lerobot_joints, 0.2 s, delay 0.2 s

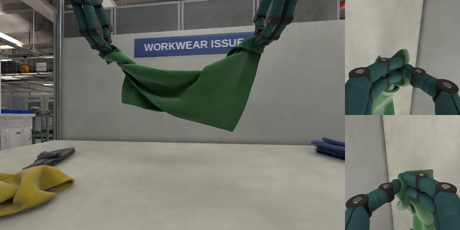R joints 137 79 -64 117 90 -97 -112, 509 -186 1172, 64 0 -77, -77 -2 -64, 0, tips 0 -8 143, 12 7 144, -12 9 145. L joints 147 87 -78 119 -87 89 64, 506 219 1170, 65 0 -76, 76 -1 65, 0, tips 0 7 143, 12 -6 144, -12 -7 144. Torso joints 387. Base. Head 5 0. Camera 186 7 984, 100 9 0, 9 -100 0
{"right_j1.pos": 137.2, "right_j2.pos": 78.6, "right_j3.pos": -63.6, "right_j4.pos": 116.6, "right_j5.pos": 89.6, "right_j6.pos": -96.8, "right_j7.pos": -112.0, "right_grip.pos": 0, "right_thumb_x.pos": 0.0, "right_thumb_y.pos": -8.5, "right_thumb_z.pos": 143.2, "right_index_x.pos": 11.5, "right_index_y.pos": 7.0, "right_index_z.pos": 144.1, "right_middle_x.pos": -11.5, "right_middle_y.pos": 9.2, "right_middle_z.pos": 144.6, "left_j1.pos": 147.2, "left_j2.pos": 86.9, "left_j3.pos": -77.7, "left_j4.pos": 118.5, "left_j5.pos": -87.1, "left_j6.pos": 89.0, "left_j7.pos": 63.9, "left_grip.pos": 0, "left_thumb_x.pos": 0.0, "left_thumb_y.pos": 7.5, "left_thumb_z.pos": 142.9, "left_index_x.pos": 11.5, "left_index_y.pos": -6.5, "left_index_z.pos": 144.2, "left_middle_x.pos": -11.5, "left_middle_y.pos": -7.1, "left_middle_z.pos": 144.3, "t1.pos": 387.1, "forward.pos": 0.0, "left.pos": 0.0, "turn_left.pos": 0.0, "pan.pos": 5.0, "tilt.pos": 0.1}

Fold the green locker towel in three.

{"right_j1.pos": 137.2, "right_j2.pos": 78.5, "right_j3.pos": -63.6, "right_j4.pos": 116.6, "right_j5.pos": 89.6, "right_j6.pos": -96.9, "right_j7.pos": -111.9, "right_grip.pos": 0, "right_thumb_x.pos": 0.0, "right_thumb_y.pos": 16.5, "right_thumb_z.pos": 127.9, "right_index_x.pos": 11.5, "right_index_y.pos": -10.2, "right_index_z.pos": 135.4, "right_middle_x.pos": -11.5, "right_middle_y.pos": -10.8, "right_middle_z.pos": 134.7, "left_j1.pos": 147.2, "left_j2.pos": 87.0, "left_j3.pos": -77.7, "left_j4.pos": 118.6, "left_j5.pos": -87.1, "left_j6.pos": 88.9, "left_j7.pos": 63.8, "left_grip.pos": 0, "left_thumb_x.pos": 0.0, "left_thumb_y.pos": -16.9, "left_thumb_z.pos": 127.3, "left_index_x.pos": 11.5, "left_index_y.pos": 12.0, "left_index_z.pos": 134.5, "left_middle_x.pos": -11.5, "left_middle_y.pos": 11.3, "left_middle_z.pos": 134.8, "t1.pos": 387.1, "forward.pos": 1.6, "left.pos": -21.9, "turn_left.pos": 0.0, "pan.pos": 5.0, "tilt.pos": 0.2}
